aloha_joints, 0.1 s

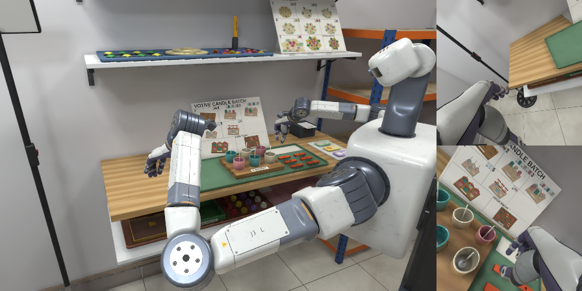R joints 80 68 -80 96 -125 66 -125, 616 -426 130, 4 -1 -100, 94 -35 4, 11, tips 15 28 125, 15 65 126, 7 44 74, -10 40 66, -22 39 60. L joints 56 57 -28 115 59 -97 36, 539 317 236, 0 0 -100, -100 0 0, 96, tips 15 12 123, 21 -106 124, 4 -106 125, -12 -107 122, -28 -104 102. Torso joints 699. Base. Camera -95 791 675, 63 -68 -39, -73 -68 2
[0.972, 0.999, -0.497, 2.000, 1.035, -1.695, 0.631, 1.00, 0.015, 0.012, 0.123, 0.021, -0.106, 0.124, 0.004, -0.106, 0.125, -0.012, -0.107, 0.122, -0.028, -0.104, 0.102, 1.396, 1.188, -1.403, 1.680, -2.181, 1.147, -2.182, 0.12, 0.015, 0.028, 0.125, 0.015, 0.065, 0.126, 0.007, 0.044, 0.074, -0.010, 0.040, 0.066, -0.022, 0.039, 0.060, 0.699, 0.000, 0.000, 0.000]

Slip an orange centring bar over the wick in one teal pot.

[0.971, 0.999, -0.496, 1.999, 1.035, -1.695, 0.630, 1.00, 0.015, 0.012, 0.123, 0.021, -0.106, 0.124, 0.004, -0.106, 0.125, -0.012, -0.107, 0.122, -0.028, -0.104, 0.102, 1.326, 1.215, -1.421, 1.596, -2.175, 1.039, -2.222, 0.12, 0.015, 0.028, 0.125, 0.014, 0.065, 0.126, 0.006, 0.044, 0.074, -0.010, 0.040, 0.066, -0.021, 0.039, 0.060, 0.699, 0.000, 0.000, 0.000]
